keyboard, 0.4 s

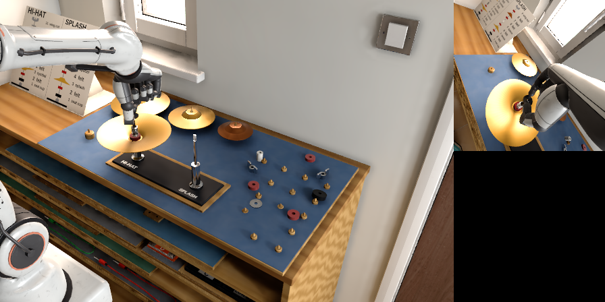R -238 588 990, 0 100 3, 0 -3 100, 12, tips 25 42 155, 25 87 157, 9 64 92, -14 60 81, -31 58 74. Base. Camera 752, 1 58 82, 100 -2 0

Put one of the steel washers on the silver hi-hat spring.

> f4 x12
